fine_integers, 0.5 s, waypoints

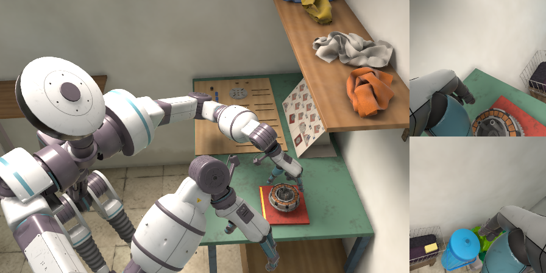R 687 100 458, 0 0 -100, 100 0 0, 119, tips 21 -14 152, 30 130 154, 6 130 155. L 544 565 144, 0 0 -100, -92 -38 0, 79, tips 21 11 153, 21 -122 155, 8 -54 93. Base. Camera 959 -336 1351, -50 52 -69, 75 66 -4
68653,10018,45818,-22168,-22210,-53,11900,2132,-1357,15192,2993,12958,15361,575,13027,15451,54427,56456,14382,-26100,17431,-55,7899,2086,1137,15253,2116,-12195,15500,848,-5409,9301,0,0,0

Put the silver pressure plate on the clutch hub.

68659,10006,45795,-22167,-22210,-55,11900,2124,-1353,15192,2996,12954,15362,572,13022,15453,39966,68050,12714,-27859,14655,-39,7955,2105,1091,15266,2106,-12631,15339,849,-5431,9264,8,-5,1
